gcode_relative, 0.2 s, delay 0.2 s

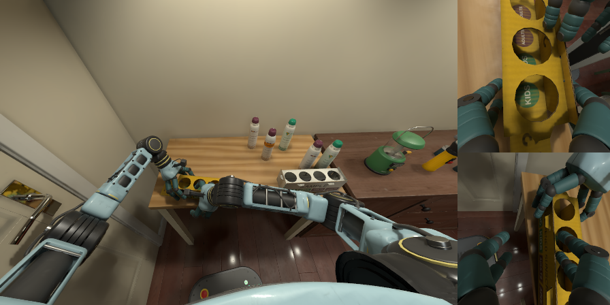R 394 38 78, 39 44 -81, 92 -27 29, 72, tips 19 -44 131, 19 44 131, -19 43 131, -19 -44 131. L 483 94 36, -37 -40 -84, -89 40 21, 88, tips 19 52 131, 19 -53 131, -19 -59 131, -19 51 131. Base. Head -12 48. Camera 130 -17 617, 65 -14 -74, -21 -98 0

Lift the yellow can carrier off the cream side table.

T1 G91 G1 X-0.4 Y0.3 Z0.2 A0.0 B0.0 C0.0 S72.3
T2 G91 G1 X0.1 Y3.8 Z5.6 A-2.9 B-4.2 C2.9 S86.0
T2 M100 (middle) 0.0 9.8 1.1
